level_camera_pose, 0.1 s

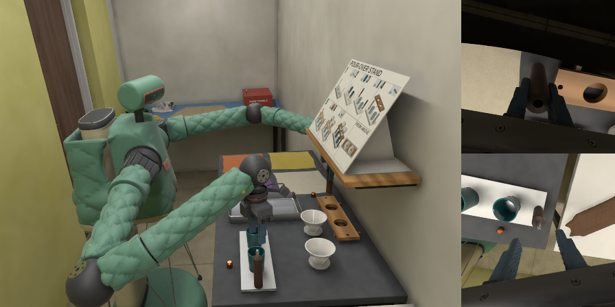R 45 593 820, 0 100 0, 40 0 -92, 50. L 420 699 1381, -1 100 0, 0 0 -100, 25. Base. Camera 1626, -2 38 93, 100 6 0
R511648455500600500540500408050 L605675595499600500500500400025 B500500500

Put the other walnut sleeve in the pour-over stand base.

L601666595499600500500500400018
